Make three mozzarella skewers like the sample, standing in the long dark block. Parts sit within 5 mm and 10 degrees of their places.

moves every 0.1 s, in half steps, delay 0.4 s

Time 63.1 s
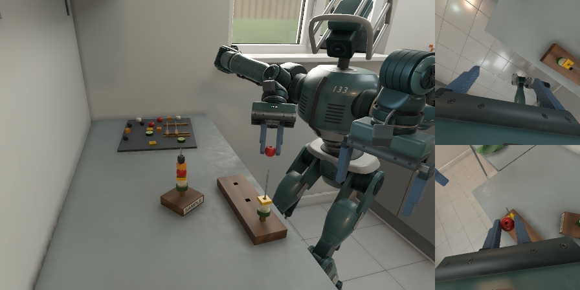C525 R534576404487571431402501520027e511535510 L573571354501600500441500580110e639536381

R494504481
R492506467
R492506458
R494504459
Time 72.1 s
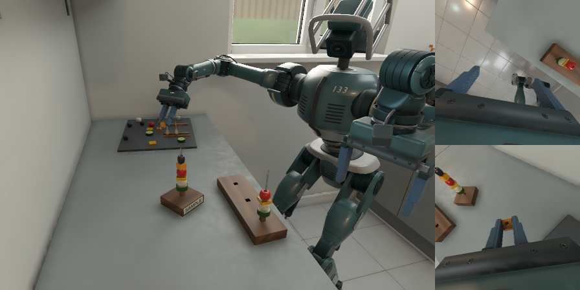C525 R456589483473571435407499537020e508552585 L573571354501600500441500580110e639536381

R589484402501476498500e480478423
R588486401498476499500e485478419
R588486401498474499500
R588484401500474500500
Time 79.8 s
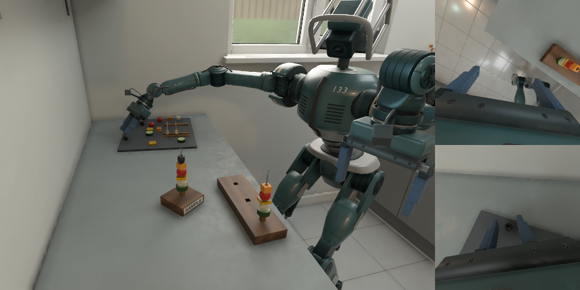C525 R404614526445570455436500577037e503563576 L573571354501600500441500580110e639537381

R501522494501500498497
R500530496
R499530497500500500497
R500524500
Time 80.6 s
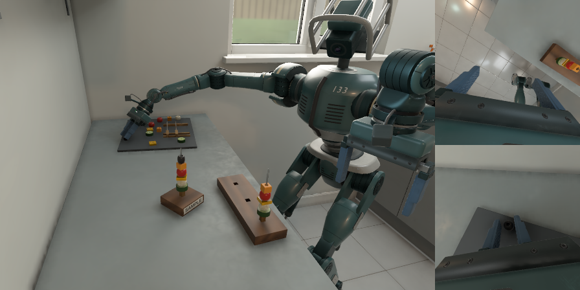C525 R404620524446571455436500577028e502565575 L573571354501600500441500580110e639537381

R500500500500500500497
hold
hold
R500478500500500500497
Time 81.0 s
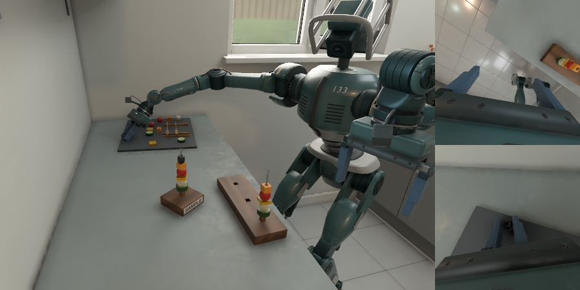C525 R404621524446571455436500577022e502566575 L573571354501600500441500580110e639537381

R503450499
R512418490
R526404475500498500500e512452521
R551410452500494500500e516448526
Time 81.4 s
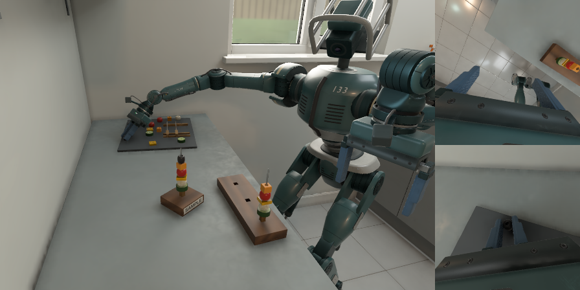C525 R404620524446571455436500577019e502565575 L572571354501600500441500580110e639537381

R572428431500492500500e516460526
R589456417501492498500
R594474411500492500500
R597484410500490500500
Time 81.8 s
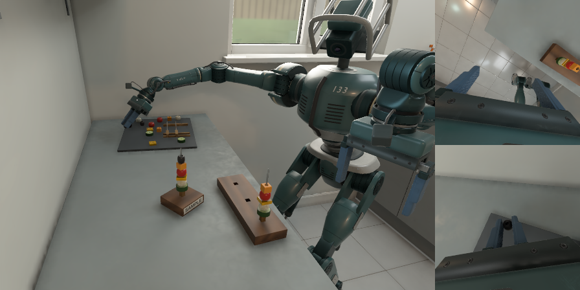C525 R410601519446571454435500576019e505556580 L573571354501600500441500580110e639537381

R597484408500490500500
R597484408499490497500
R598482406499490497500e491474473
R598484406500490500500e490468466
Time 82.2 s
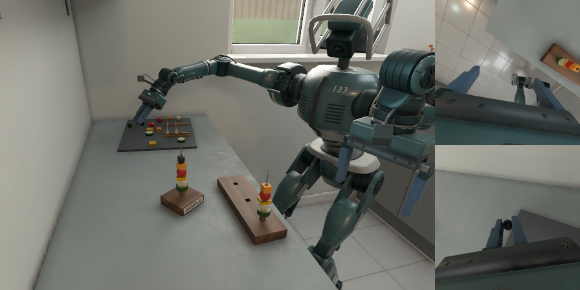C525 R427595503449571451431500572019e507552583 L573571354501600500441500580110e639536381

R597484408500492500500
R597486408501492498500
R597484408499490497500
R597484408498490499500e487468431
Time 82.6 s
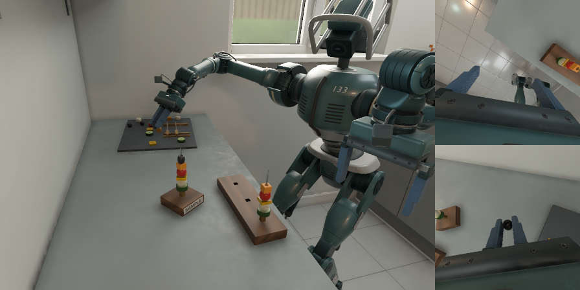C525 R451590480453571447425500566019e506546578 L573571354501600500441500580110e639536381

R597484408500490500500e492462422
R597482408500490500500e496464415
R597484408500490500500e498472410
R597484410500490500500e504472406
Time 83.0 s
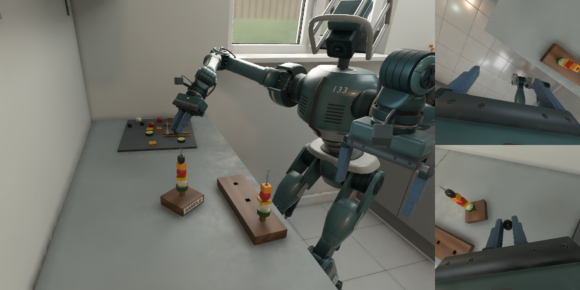C525 R469587463456571445422500562019e503542569 L573571354501600500441500580110e639537381

R597486408498490499500e513472402
R597484408498492499500e521474401
R597484410500492500500e526478399
R597482410500490500500e532482400
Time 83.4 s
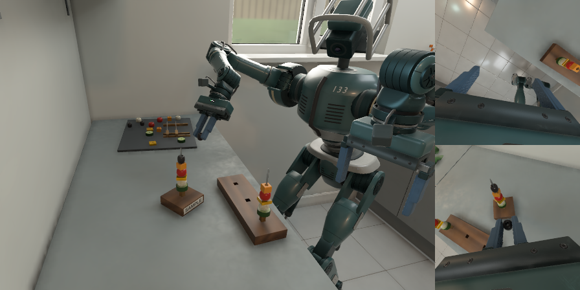C525 R491584443460571442418500557019e502535551 L573571354501600500441500580110e639536381

R597484410501490498500e540486402
R592486414501492498500e547490407
R584486421498492499500e547494419
R564486438497492501500
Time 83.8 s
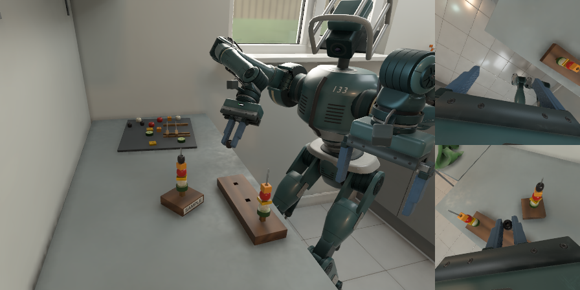C525 R512580424464571440414500551019e507529529 L573570354501600500441500580110e639536381

R546490458
R521496479500498500500
R508500493
R500500500
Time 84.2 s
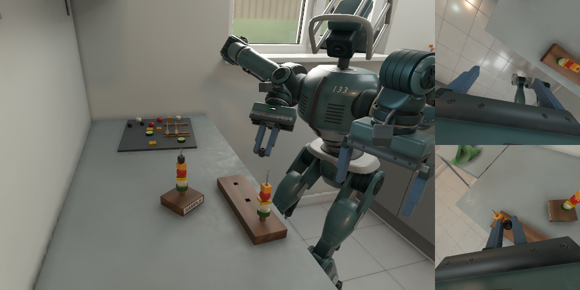C525 R531577406468571437411500546019e517527509 L573571354501600500441500580110e639536381

hold
R498500499
R494500486
R487502473
R482502464
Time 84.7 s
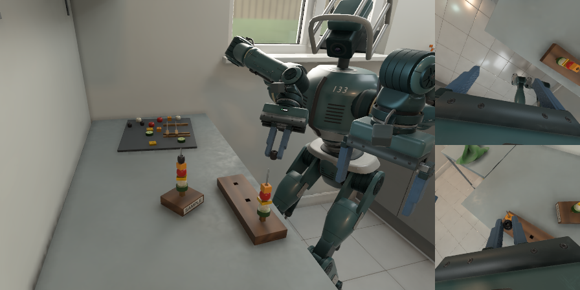C525 R535576402469571437410500545019e521527503 L573571354501600500441500580110e639536381

R481502462
R487504471
R494508486
R497516496
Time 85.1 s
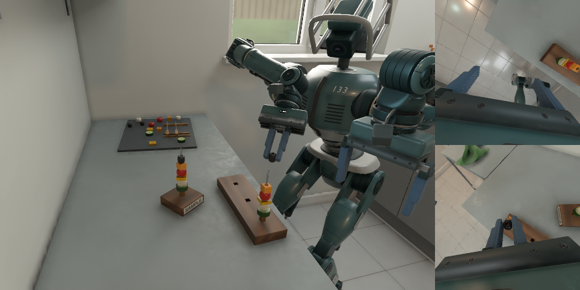C525 R533576398469571437410500544019e521528501 L573571354501600500441500580110e639536381

R498524499
R500542500
R500554500
R500546500
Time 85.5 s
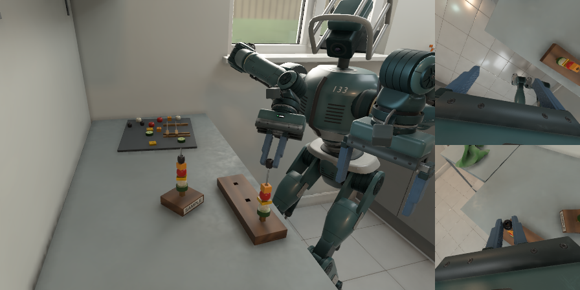C525 R531578393469571437410500544019e523531497 L573571354501600500441500580110e639536381

R500528500500500500516
R502514501
hold
hold
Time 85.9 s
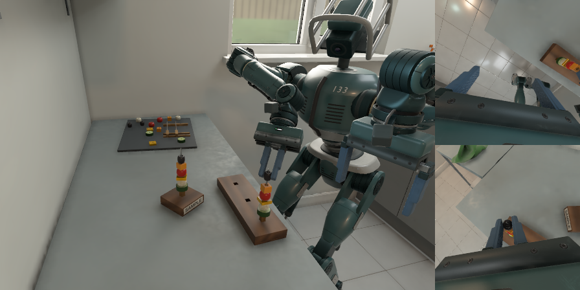C525 R531587393469571437410500544019e522535496 L573571354501600500441500580110e639536381

hold
hold
R509488518
R518478540500502500497
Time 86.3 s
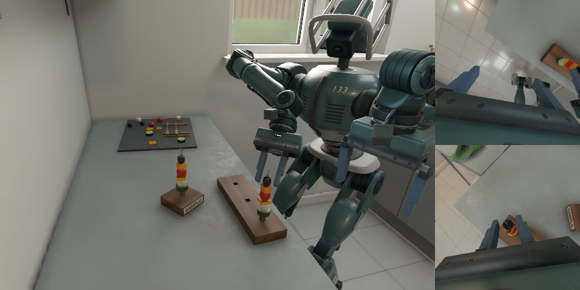C525 R531590393469571437410500544035e522536496 L573571354501600500441500580110e639536381

R518470572504508497500e487456543
R512470597510516494500e488448555
R480484615518536487500
R447506623526556479500
R430516626529564474500
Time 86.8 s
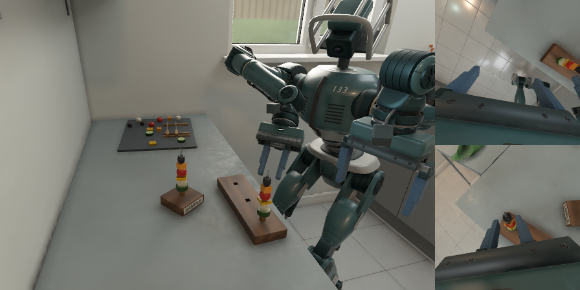C525 R533587399468571437411500545032e521534498 L573571354501600500441500580110e639536381

R428518627529566470500
R427518624523566467500e469502567
R428518623520564465500
R428516621515564465500
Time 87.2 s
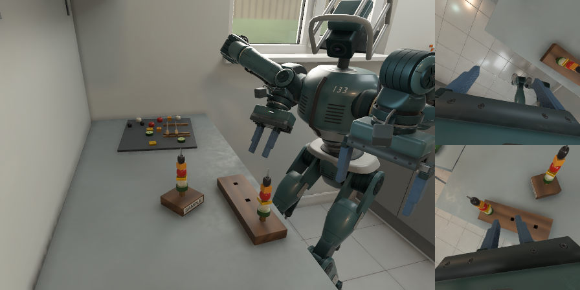C525 R527585423461582459429502570032e517526510 L573571354501600500441500580110e639537381

R429518619512562463500
R431518615507560463500
R432516614502560465500
R435516613497560465500e487536610
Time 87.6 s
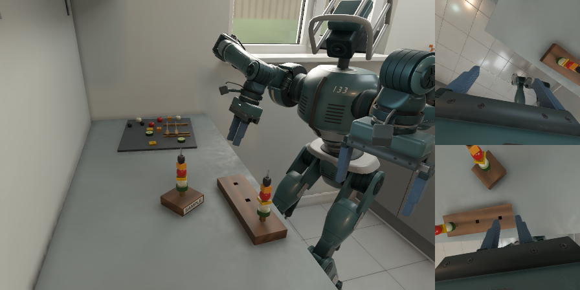C525 R512588450471595489469501595032e510526525 L573571354501600500441500580110e639537381

R436516611495558466500e498536611
R437514609489556468500e506540608
R437514609486556470500
R437516607485556472500
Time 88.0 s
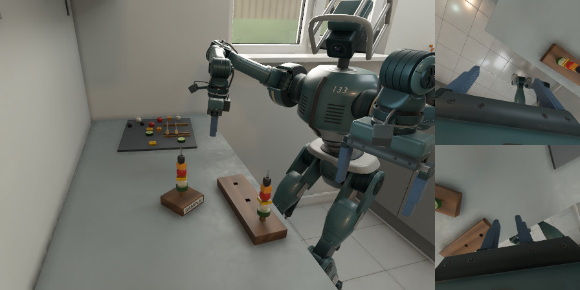C525 R497592475496600500514501599032e503534546 L573571354501600500441500580110e639537381

R437516607482556473500
R438514606479556476500
R437514607475556479500
R437514607473556482500
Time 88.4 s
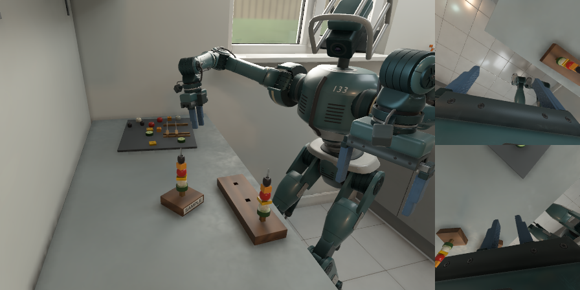C525 R483595498518598488554501584032e504542570 L573571354501600500441500580110e639536381

R438516606472556484500
R442520598472552488500
R447526588475546492500
R464534558484530496500
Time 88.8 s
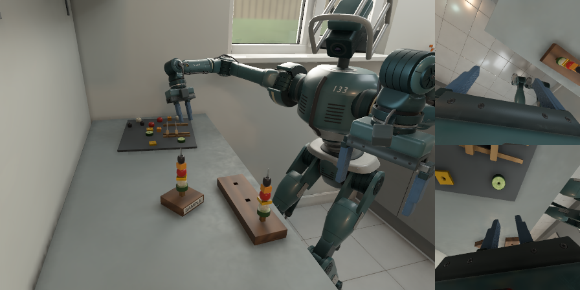C525 R470598521524589462584500554032e511553590 L573571354501600500441500580110e639536381

R484538528492514498500
R495526506
R499510502500502500500
hold
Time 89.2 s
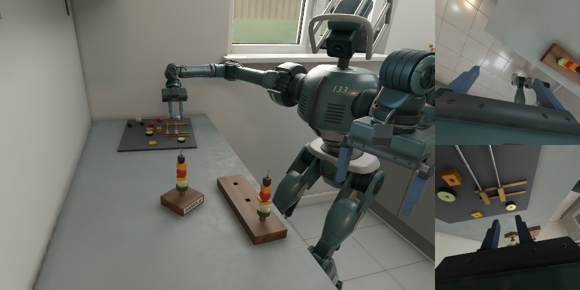C525 R458603542513578438598499520032e520561601 L573571354501600500441500580110e639536381

hold
hold
hold
R501500498
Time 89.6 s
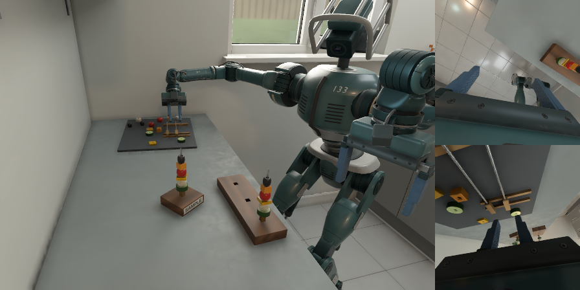C525 R457608544511576436599499516032e521562603 L573571354501600500441500580110e639536381

R502500496
hold
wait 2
R503516499
R505534498501500503490
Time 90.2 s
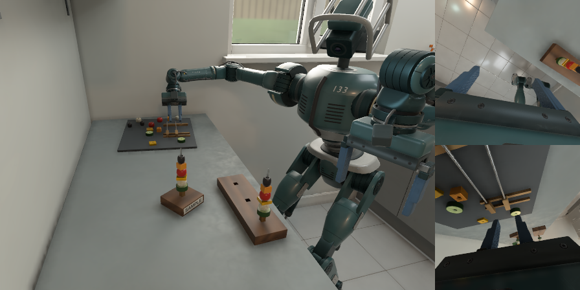C525 R457608543511576436599499516032e521562603 L573571354501600500441500580110e639536381

R504540500
R503538499
R501536498
R500532500
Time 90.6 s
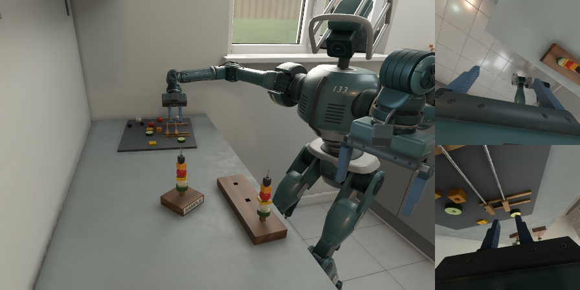C525 R458610543511576437599500516032e522562603 L573571354501600500441500580110e639536381

R500518500
R500506500
hold
R500500500500498500478
